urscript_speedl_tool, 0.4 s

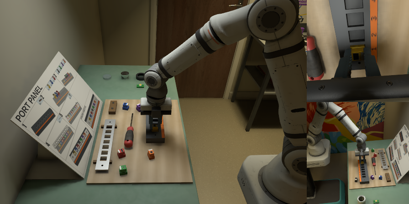R 25 612 657, 1 100 0, 100 -1 3, 20. Base. Camera 674, 2 60 80, 100 -3 0

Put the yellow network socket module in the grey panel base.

speedl(in_tool([0.000, -0.001, 0.021, 0.00, 0.00, 0.00]), a=5)
rq_move(254)
set_base([0.000, 0.000, 0.000])
